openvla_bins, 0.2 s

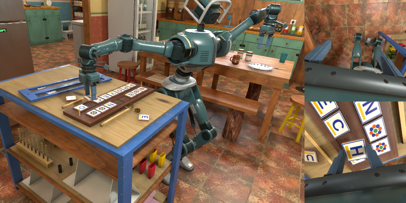R -296 -29 1076, -6 90 43, 69 35 -64, 49. L 689 -344 1388, -7 90 43, -74 25 -63, 110. Base. Camera 557, 7 -90 -43

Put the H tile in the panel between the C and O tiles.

120 131 141 130 100 113 93 128 128 128 128 128 128 255 128 128 128
